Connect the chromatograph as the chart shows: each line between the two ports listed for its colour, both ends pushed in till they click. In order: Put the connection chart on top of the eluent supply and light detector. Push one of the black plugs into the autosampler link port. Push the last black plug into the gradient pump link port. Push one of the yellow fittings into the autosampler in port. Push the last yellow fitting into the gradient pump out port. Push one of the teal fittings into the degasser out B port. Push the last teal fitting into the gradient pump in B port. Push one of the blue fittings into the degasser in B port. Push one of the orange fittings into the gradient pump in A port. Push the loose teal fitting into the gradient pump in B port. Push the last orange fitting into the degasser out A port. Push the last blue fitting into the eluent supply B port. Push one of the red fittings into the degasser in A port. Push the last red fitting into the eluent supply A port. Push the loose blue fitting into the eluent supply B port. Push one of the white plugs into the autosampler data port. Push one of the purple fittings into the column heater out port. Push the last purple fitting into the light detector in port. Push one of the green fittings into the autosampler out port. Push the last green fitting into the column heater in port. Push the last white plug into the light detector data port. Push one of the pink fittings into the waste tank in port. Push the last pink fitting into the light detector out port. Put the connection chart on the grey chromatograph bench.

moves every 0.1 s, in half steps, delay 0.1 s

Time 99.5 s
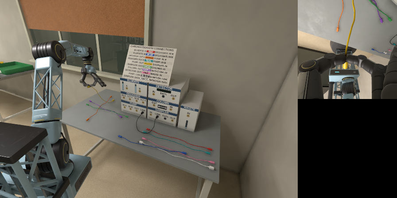C527 R383613534514594469599489512000t500485658i530617664m500507660r470615664e376534438

R535386458503428497500e529444418
R546396452503428497500t500504498m500495497r500502498
R560418444504430499500t500505498m500494497
R572456442503434500500i500501499m500493496r500501499
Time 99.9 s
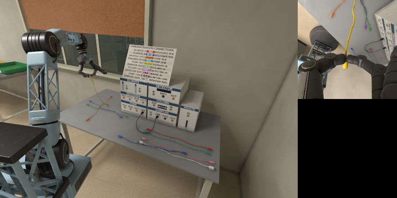C527 R392590525528595483579487560000t500485658i530617663m500507660r470617664e383521418

R577488443503436500500t500506497m500492496
R585516442504434502500i500501499m500491495
R588536439505430503500t500506497r500502498
R586550443505430503500t500507496i500502498m500490494
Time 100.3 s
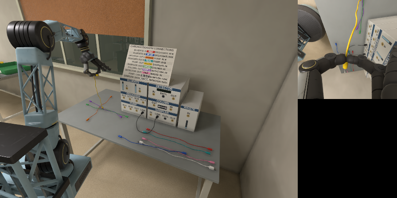C527 R409590513531595501542486590000t500486658i530615665m500507660r470615665e392513394

R583554452503434503500i500502499m500489494r500502498
R576556460503440503500t500508495m500488493r500503498
R572556466504444505500i500502498
R567554470503448503500t500509495i500499500m500487492r500503497
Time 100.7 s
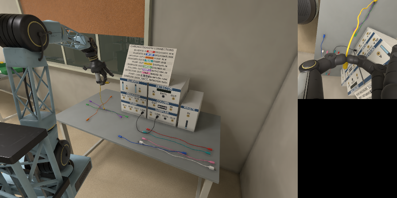C527 R426601504525596516496484599000t500486658i530616665m500507660r470613667e397511379

R564552476503452503500i500497502m500486492r500501499
R561552481503454503500t500510494i500494504m500485491
R559550483501456504500i500493504r500502498
R558552484500458503500t500511494i500494504m500484490r500502498
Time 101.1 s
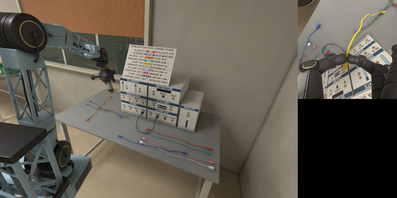C527 R439613499515596525462482591000t500486658i530611667m500507660r470611668e399510377

R557552490501460502500i500495503m500483489
R556552491501462502500t500512493i500496502m500482489r500504497
R556554491500462503500i500497502m500481488r500504497
R559558494500460503500
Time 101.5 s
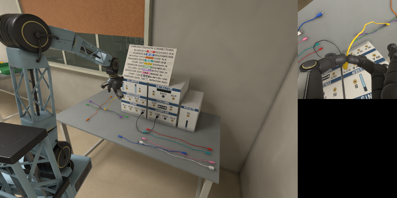C527 R451624497505596528437481576000t500487658i530604671m500507660r470608670e401511384

R561560494500462503500t500513492i500498501m500480487
R563560493500462503500i500497501m500479486r500503498
R566566493500460503500t500514491i500497501m500479485
R571572493500460503500
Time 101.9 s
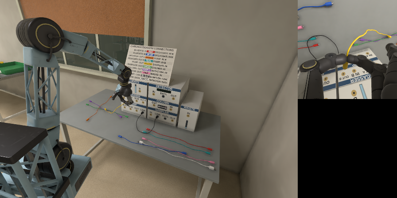C527 R464637496495596527419480555000t500487658i530602673m500507660r470608670e408515399

R581580495500462503500t500515490i500498501m500477484r500501499
R588586497500462503500
R592592507501472502500t500516490i500497502m500476483
R591596519500486500500
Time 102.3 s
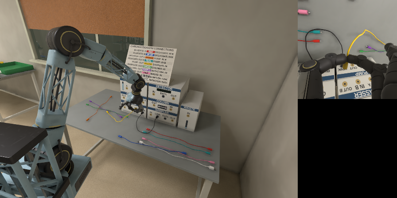C527 R481654495485596524407478530000t500487658i530600674m500507660r470606671e423524417

R581590535t500517489i500497502m500475482r500503498
R572584551
R557572562503500497500i500497501m500474481r500503498e551562570
R544558562
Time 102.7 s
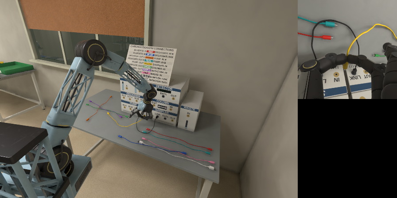C527 R498673503484596523406478527000t500487658i530597676m500507660r470606672e438538433

R532542555
R523530541
R512516526
Rt500515490i500499500m500476483r500502499
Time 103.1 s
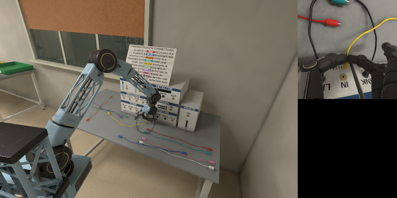C527 R505682514485596523406478526000t500487658i530595676m500507660r470606672e444546441

Rt500512493i500497501m500481488r500500499
Rt500509495i500496502m500486492r500499500
Ri500499501
Ri500501500r500495503
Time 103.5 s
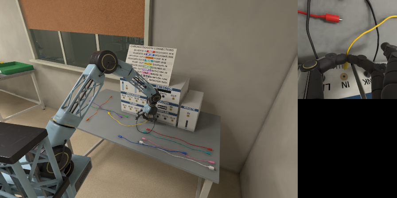C527 R505682514485596524406479526000t500487659i530592677m500507661r470605672e443546440

R501498504i500502499
R507494517
R511490528
R510494526
